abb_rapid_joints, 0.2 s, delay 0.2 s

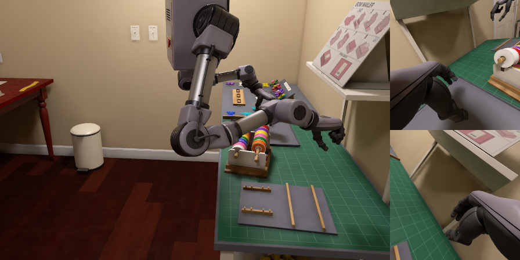R joints -27 27 134 13 -42 6, 410 -310 217, 42 0 -91, 88 25 41, 30, tips 15 24 124, 22 69 125, 5 69 126, -11 40 66, -27 38 59. L joints -7 30 110 70 -67 -29, 413 257 121, -7 -37 -93, -76 62 -19, 73, tips 15 -3 124, 24 -90 125, 5 -90 126, -11 -40 66, -27 -38 59. Torso joints 521. Base. Camera -200 -1217 670, 16 91 -38, 99 -17 0
T_ROB_R: MoveAbsJ [-27.1,27.4,134.1,13.0,-42.3,6.3], vmax, fine, tool0;
T_ROB_R: g_MoveTo 29.6;
T_ROB_R: Set_thumb [14.7,24.5,124.0];
T_ROB_R: Set_index [22.5,69.3,125.4];
T_ROB_R: Set_middle [5.0,68.9,125.7];
T_ROB_R: Set_ring [-11.3,40.2,65.6];
T_ROB_R: Set_little [-27.1,37.7,59.3];
T_ROB_L: MoveAbsJ [-6.7,30.2,110.1,70.1,-67.4,-28.8], vmax, fine, tool0;
T_ROB_L: g_MoveTo 72.7;
T_ROB_L: Set_thumb [15.1,-2.6,124.4];
T_ROB_L: Set_index [24.5,-90.2,125.4];
T_ROB_L: Set_middle [5.0,-90.4,125.5];
T_ROB_L: Set_ring [-11.3,-40.3,65.7];
T_ROB_L: Set_little [-27.1,-37.7,59.0];
Set_torso [521.4];
Set_base [0.0,0.0,0.0];

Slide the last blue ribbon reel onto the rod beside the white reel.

T_ROB_R: Set_thumb [14.8,24.1,124.8];
T_ROB_R: Set_index [22.9,68.9,125.4];
T_ROB_R: Set_ring [-11.5,40.3,65.0];
T_ROB_R: Set_little [-27.3,37.7,59.4];
T_ROB_L: MoveAbsJ [-5.5,31.4,108.8,57.6,-64.7,-36.1], vmax, fine, tool0;
T_ROB_L: g_MoveTo 72.9;
T_ROB_L: Set_thumb [15.3,-1.9,124.4];
T_ROB_L: Set_index [24.7,-90.1,125.3];
T_ROB_L: Set_middle [5.0,-90.3,125.5];
T_ROB_L: Set_ring [-11.5,-40.2,65.2];
T_ROB_L: Set_little [-27.5,-38.1,58.5];
Set_base [0.0,-0.1,0.0];
